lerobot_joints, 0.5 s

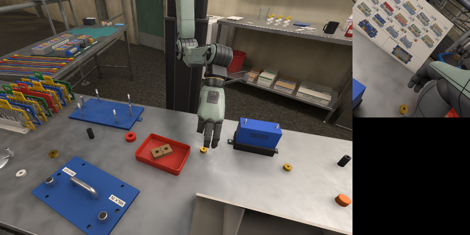R joints -27 12 98 -17 -77 28, 605 225 88, -1 1 -100, 100 -4 -1, 70, tips 19 11 149, 31 100 150, 8 101 150, -13 48 80. Torso joints 715. Camera 1079 192 518, -77 -16 -62, -21 98 2
{"j1.pos": -27.2, "j2.pos": 11.8, "j3.pos": 97.9, "j4.pos": -16.9, "j5.pos": -77.4, "j6.pos": 28.5, "grip.pos": 61, "thumb_x.pos": 19.2, "thumb_y.pos": 11.5, "thumb_z.pos": 148.8, "index_x.pos": 31.0, "index_y.pos": 100.0, "index_z.pos": 149.9, "middle_x.pos": 7.9, "middle_y.pos": 100.6, "middle_z.pos": 150.2, "ring_x.pos": -13.2, "ring_y.pos": 48.2, "ring_z.pos": 79.9, "t1.pos": 714.8}

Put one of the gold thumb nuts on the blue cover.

{"j1.pos": -24.7, "j2.pos": 10.3, "j3.pos": 92.2, "j4.pos": -16.6, "j5.pos": -69.6, "j6.pos": 28.3, "grip.pos": 60, "thumb_x.pos": 19.2, "thumb_y.pos": 11.4, "thumb_z.pos": 148.8, "index_x.pos": 31.0, "index_y.pos": 100.2, "index_z.pos": 149.9, "middle_x.pos": 7.9, "middle_y.pos": 101.4, "middle_z.pos": 150.2, "ring_x.pos": -13.2, "ring_y.pos": 48.2, "ring_z.pos": 80.0, "t1.pos": 714.8}
